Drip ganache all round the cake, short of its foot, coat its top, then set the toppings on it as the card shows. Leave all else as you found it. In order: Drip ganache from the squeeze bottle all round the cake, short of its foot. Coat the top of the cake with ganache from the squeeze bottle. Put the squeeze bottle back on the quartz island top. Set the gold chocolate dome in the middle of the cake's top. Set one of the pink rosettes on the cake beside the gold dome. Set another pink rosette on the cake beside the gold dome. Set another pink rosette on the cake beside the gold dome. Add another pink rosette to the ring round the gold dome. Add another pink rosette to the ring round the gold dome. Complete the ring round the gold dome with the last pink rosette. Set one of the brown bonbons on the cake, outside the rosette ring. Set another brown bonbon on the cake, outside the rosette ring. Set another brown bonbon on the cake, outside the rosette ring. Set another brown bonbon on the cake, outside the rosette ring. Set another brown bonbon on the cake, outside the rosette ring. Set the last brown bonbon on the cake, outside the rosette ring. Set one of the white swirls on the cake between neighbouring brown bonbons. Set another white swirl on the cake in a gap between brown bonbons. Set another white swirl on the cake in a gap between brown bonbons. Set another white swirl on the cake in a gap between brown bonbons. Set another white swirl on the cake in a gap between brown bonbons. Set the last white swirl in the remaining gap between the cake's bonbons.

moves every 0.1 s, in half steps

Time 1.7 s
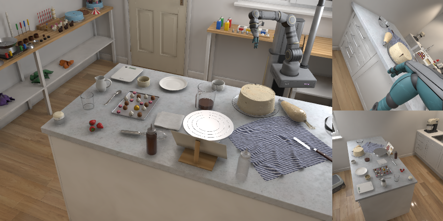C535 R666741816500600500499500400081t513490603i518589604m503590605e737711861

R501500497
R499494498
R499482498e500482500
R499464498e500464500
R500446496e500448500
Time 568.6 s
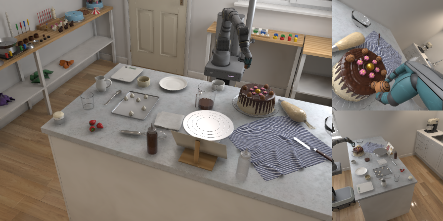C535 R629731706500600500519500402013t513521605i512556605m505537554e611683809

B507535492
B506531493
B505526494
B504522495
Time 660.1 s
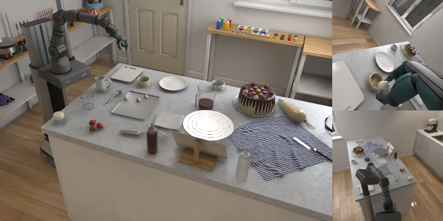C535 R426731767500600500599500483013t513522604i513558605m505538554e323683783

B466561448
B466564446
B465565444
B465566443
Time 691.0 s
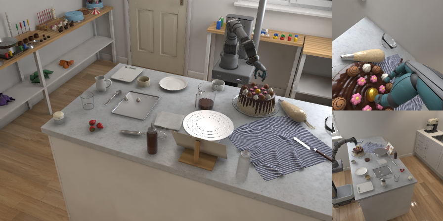C535 R642741686500600500567500426020t512516605i513563606m505537561e613691781

R353470513500570500500m500500501
R353472513500574500500
R354474512500576500500
R354476512500576500500
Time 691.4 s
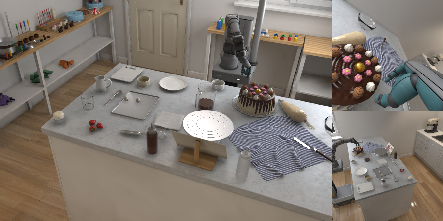C535 R619737688500600500534500406021t512516605i513563606m505537562e613687790

R353480513500574500500
R353480513500574500500
R351482514500570500500
R353482513500566500500
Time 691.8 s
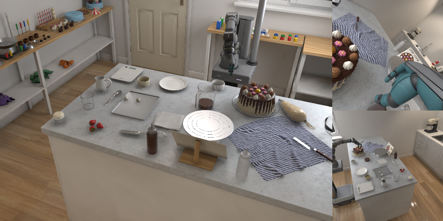C535 R596734690501600500494500400021t512516605i513563606m505537562e612686793

R357484513501558502500
R367486511501550502500
R389490510501538502500
R414494508500526500500
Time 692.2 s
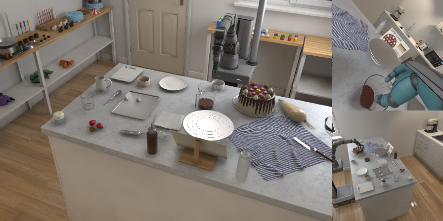C535 R575731692501600500466500406021t512516605i513563606m505537562e610687790

R445496505
hold
hold
R496500502501502502500
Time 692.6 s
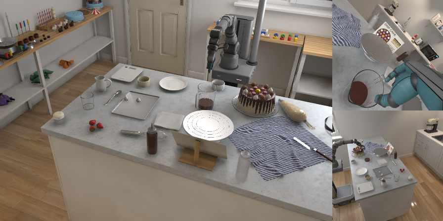C535 R569731692501600500461500408021t512516605i513563606m505537562e608688789

R498500501
hold
hold
hold
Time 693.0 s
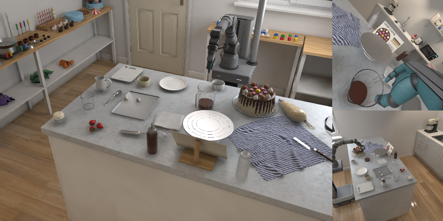C535 R569731693500600500460500408021t512516605i513563606m505537562e608688789

B501495500
B502487500
B502476500
B503467500
